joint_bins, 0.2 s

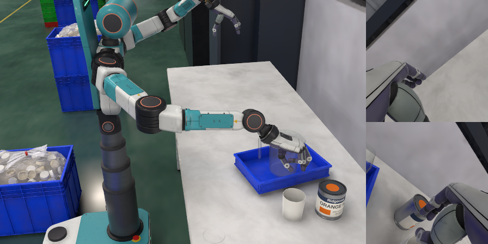R joints 80 66 -78 63 63 -38 19, 663 -590 157, 21 -18 -96, 95 -22 25, 22, tips 15 29 122, 24 66 123, 6 66 123, -9 31 78, -18 32 70. L joints 100 45 -62 98 69 -98 46, 577 198 394, 0 0 -100, -100 0 0, 93, tips 15 10 122, 21 -103 119, 4 -105 123, -13 -106 119, -28 -102 98. Torso joints 380. Camera 237 -1602 895, 6 88 -47, 100 -8 -4

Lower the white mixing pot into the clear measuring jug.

124 117 127 107 101 128 157 61 128 128 128 128 128 128 128 128 128 128 128 128 128 128 128 128 128 128 128 128 128 128 255 128 128 128 128 128 128 128 128 128 128 128 128 128 128 128 128
